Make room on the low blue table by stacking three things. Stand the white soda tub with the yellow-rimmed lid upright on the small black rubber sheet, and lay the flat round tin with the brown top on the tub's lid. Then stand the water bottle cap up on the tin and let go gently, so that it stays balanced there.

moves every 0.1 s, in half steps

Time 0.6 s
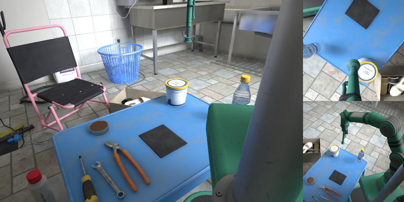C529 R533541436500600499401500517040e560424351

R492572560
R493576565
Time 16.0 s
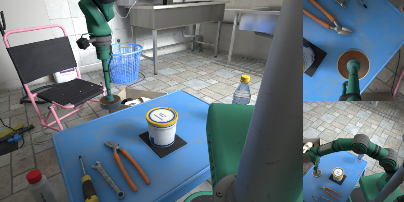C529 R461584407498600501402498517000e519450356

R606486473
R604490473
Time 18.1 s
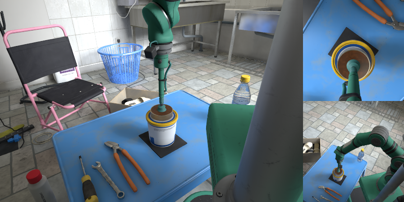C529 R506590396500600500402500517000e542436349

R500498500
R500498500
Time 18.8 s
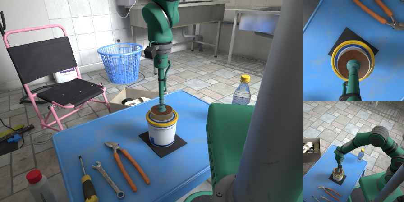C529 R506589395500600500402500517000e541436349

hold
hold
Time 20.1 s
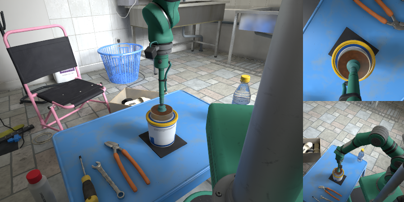C529 R507590395500600500402500517040e542436349

R508470500
R529454509
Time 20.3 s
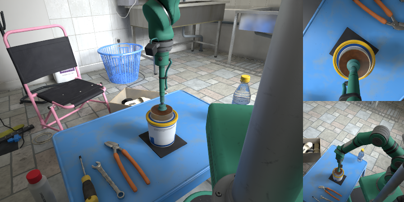C529 R507587396500600500402500517040e543434348

R554446516
R575446522
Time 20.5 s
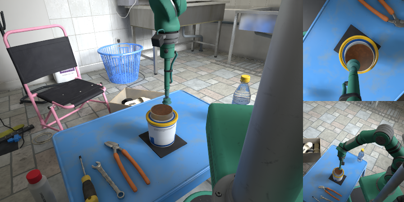C529 R513581397500600501402500517040e548431345

R587452524
R592456528
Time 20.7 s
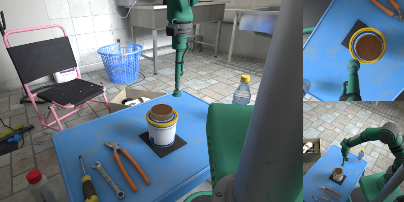C529 R522575400499600501402499517040e554427343

R596460527
R596462527499500498500
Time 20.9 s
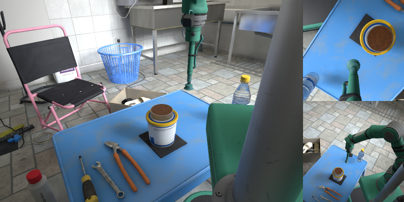C529 R530572402499600500402499517040e559425341

R594460528
R594460528
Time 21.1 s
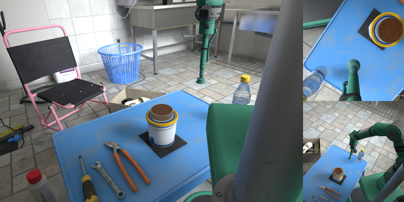C529 R543567406499600500402499517040e564423340

R596460529
R596462527
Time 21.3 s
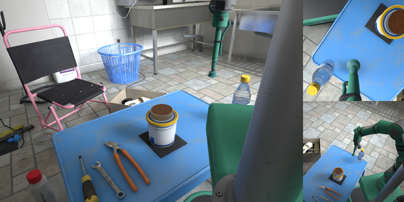C529 R554563409499600500402499517040e568422339

R596462529
R594464528
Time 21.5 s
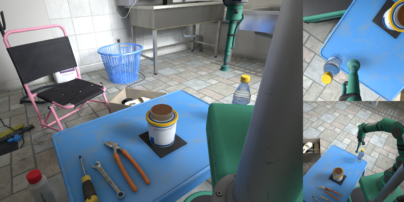C529 R565559412499600500402499517040e571421338

R592466528
R585476523
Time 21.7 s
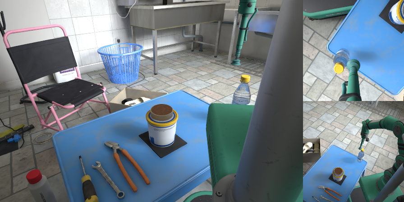C529 R575555415499600500402499517040e574421339

R571488521
R544504513
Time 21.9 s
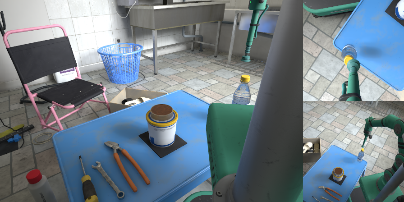C529 R583553418499600500402499517040e577421340

R519514506
R506510500
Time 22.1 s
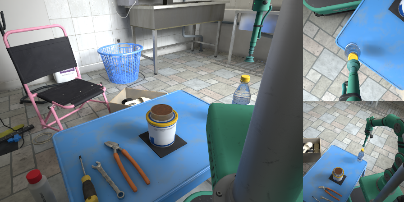C529 R586555419499600500401500517040e577422342

R502502499
R500498500500500500500
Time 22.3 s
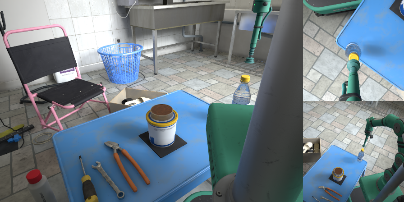C529 R586556418500600500401500517040e578422342

hold
hold
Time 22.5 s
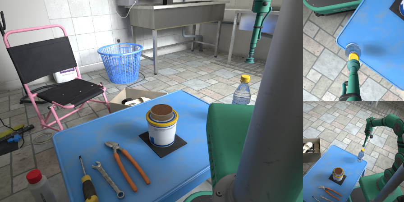C529 R586556419500600500401500517040e578422342

R500512500
R500526500
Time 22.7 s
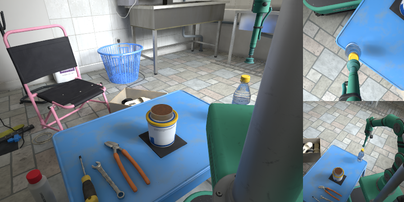C529 R586557419500600500401500517040e578422343

R500540500
R500548500
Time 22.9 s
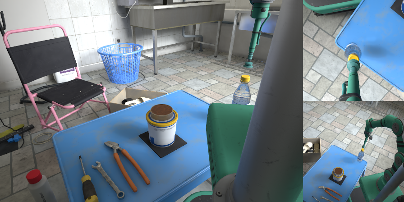C529 R586561419500600499402500517040e578424345

R501546498
R500534500502500499500
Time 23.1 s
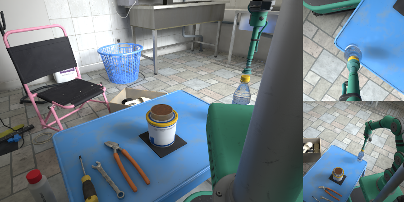C529 R586567419500600499401500517040e578426348

R500522500
R501514498
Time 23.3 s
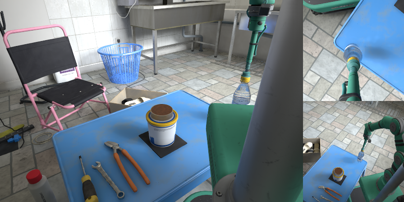C529 R586569419500600500401500517040e578427349

R502506499
hold
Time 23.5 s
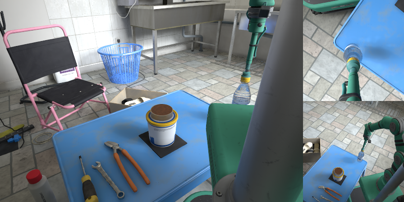C529 R586570419500600500401500517040e578427350

R500500500
hold
R500500500500500500460
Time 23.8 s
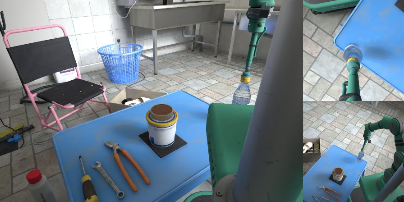C529 R586570419500600500401500517040e578427350

hold
hold
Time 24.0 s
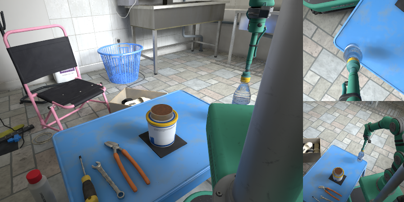C529 R586570419500600500401500517040e578427350

hold
hold
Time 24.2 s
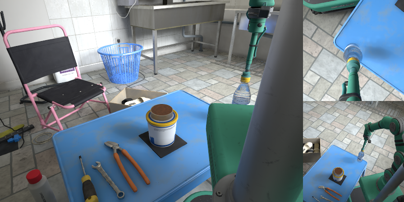C529 R586570419500600500401500517000e578427350

hold
hold
hold
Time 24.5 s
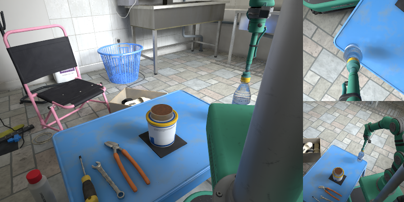C529 R586570419500600500402500517000e578427350

R500488500
R500474500
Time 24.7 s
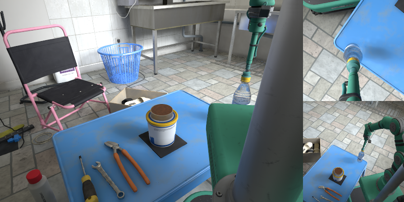C529 R586570418500600500402500517000e578427350

R499454502
R498436501
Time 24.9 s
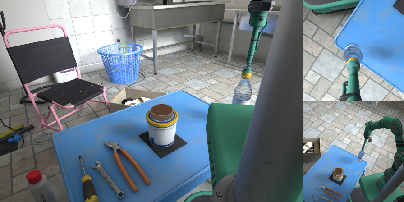C529 R586564418500600500402500517000e578425347

R489414497
R476404495
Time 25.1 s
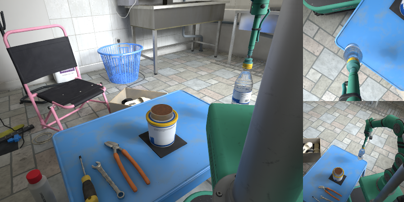C529 R584554418501600501402500517000e577422342

R455410489
R437422481
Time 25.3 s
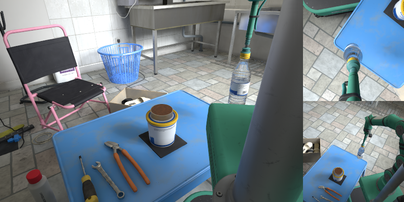C529 R578545416501600501402501517000e575419336

R421438476
R411454476
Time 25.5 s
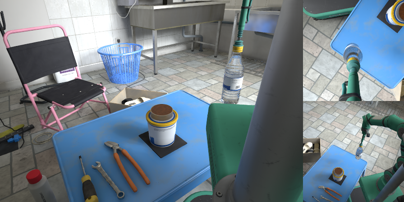C529 R569539414501600501402501517000e573417330

R404466473499500504500
R402472471
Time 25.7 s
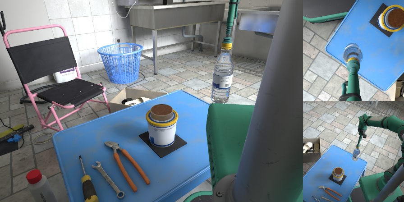C529 R558536410501600501402501517000e571416326

R404476471
R404476471
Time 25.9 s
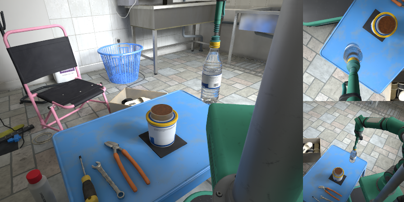C529 R547534407501600500402501517000e570415324

R402476473
R402476473
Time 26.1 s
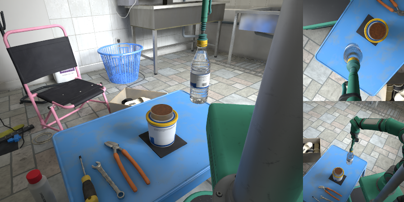C529 R536532404501600501402501517000e568415323

R402476473
R404478471
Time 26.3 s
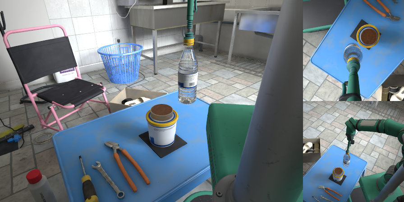C529 R525530401501600501402501517000e566415322

R410482473
R420490476
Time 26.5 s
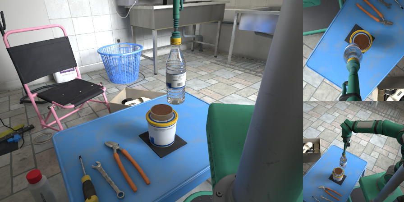C529 R515529398501600500402500517000e564415323

R436500483
R453512488
